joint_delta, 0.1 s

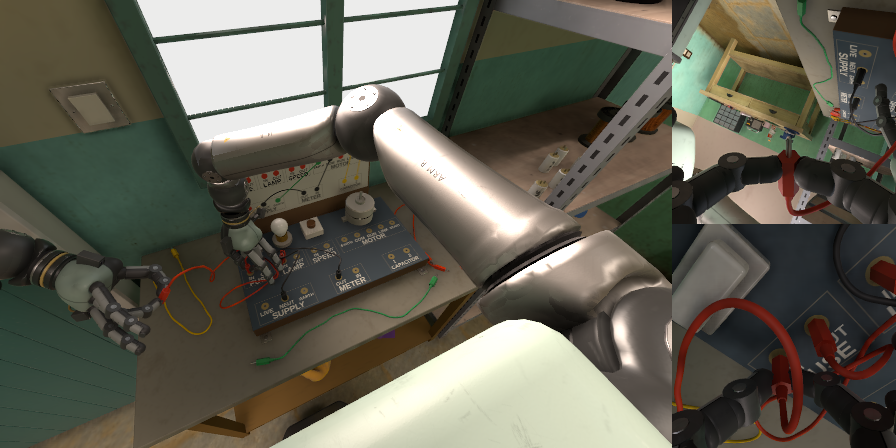R joints 95 2 -115 69 -66 25 -68, 549 28 73, -16 11 -98, -67 -74 3, 5, tips 0 -14 144, 23 78 145, 0 9 146, -23 78 145. L joints 105 54 -123 98 -43 67 -40, 436 166 217, -46 -76 -45, 88 -34 -33, 6, tips 0 15 129, 23 -78 145, 0 -8 131, -23 -78 145. Torso joints 757. Base. Head -24 49. Camera 125 -30 661, 60 -27 -76, -41 -91 0

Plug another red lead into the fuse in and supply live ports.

R488495493489507497496495t500527485i500500500m500462473r500501500 L500498499496500503499494t500483488i500500500m500525480r500499500 B500500500
